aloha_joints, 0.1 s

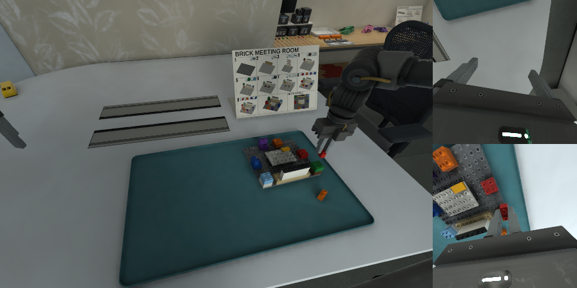R joints 112 58 -124 94 -75 11 -49, 497 -491 94, -1 0 -100, -12 -99 0, 14. L joints 148 38 -132 115 -70 38 -138, 451 320 306, 0 0 -100, -90 43 0, 110. Torso joints 932. Base. Camera 131 -20 581, 69 -18 -70, -25 -97 0
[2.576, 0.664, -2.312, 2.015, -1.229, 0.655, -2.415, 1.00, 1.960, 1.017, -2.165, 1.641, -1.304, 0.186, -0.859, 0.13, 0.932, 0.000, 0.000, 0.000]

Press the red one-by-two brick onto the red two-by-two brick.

[2.577, 0.664, -2.311, 2.017, -1.229, 0.656, -2.413, 1.00, 1.891, 0.895, -2.163, 1.467, -1.253, 0.229, -1.002, 0.00, 0.932, 0.000, 0.000, 0.000]
